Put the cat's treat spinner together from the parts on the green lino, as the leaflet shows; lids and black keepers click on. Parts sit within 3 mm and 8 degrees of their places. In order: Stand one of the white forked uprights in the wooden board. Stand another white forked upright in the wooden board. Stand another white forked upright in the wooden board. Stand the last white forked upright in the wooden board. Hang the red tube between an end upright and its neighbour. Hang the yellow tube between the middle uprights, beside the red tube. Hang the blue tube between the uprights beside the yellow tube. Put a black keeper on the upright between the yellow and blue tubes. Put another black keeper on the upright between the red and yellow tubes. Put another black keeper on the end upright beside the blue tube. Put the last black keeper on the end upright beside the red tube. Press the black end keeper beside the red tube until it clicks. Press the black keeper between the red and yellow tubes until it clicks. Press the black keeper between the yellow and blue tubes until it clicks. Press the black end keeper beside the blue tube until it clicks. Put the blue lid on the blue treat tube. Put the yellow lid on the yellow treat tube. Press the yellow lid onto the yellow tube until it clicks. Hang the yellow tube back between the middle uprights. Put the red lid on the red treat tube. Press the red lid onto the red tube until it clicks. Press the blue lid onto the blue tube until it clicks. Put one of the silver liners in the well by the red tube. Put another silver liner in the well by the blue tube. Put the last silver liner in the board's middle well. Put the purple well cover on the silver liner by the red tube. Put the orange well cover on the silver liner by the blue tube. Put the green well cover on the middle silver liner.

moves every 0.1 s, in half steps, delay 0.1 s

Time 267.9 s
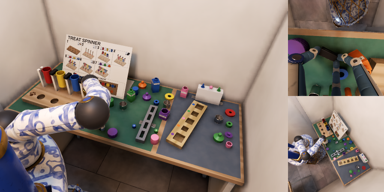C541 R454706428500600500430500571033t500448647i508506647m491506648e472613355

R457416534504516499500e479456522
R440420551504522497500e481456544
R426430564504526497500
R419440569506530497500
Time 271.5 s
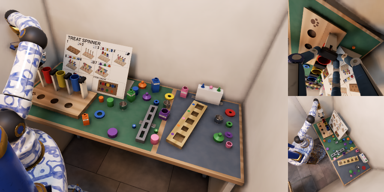C541 R370670504524597501534491593033t500448647i508506647m491506648e403601438

R500514500
R500510500
R502506500
R506502501
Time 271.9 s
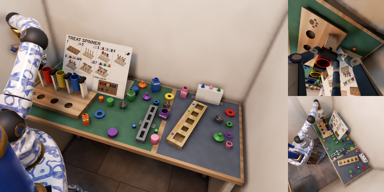C541 R370673504524597501534491593033t500448647i508506647m491506648e404602439

R511500504
R509500505500500502500
R507500503499500506500
R506504501501500516500
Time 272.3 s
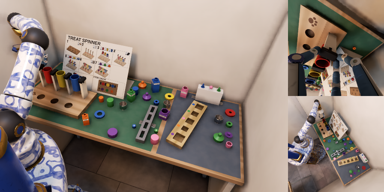C541 R371673504523597501534491593033t500448647i508506647m491506648e405602439

R506506501500500524500
R506508499501500528500
R502512500501500528500
R502510500501500518500
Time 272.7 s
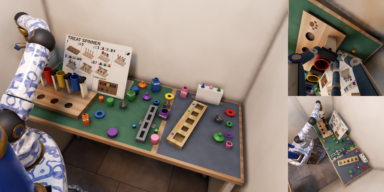C541 R372674504509600501535496593032t500447647i508506647m492506647e412602437

hold
R500504502500500502500
hold
hold
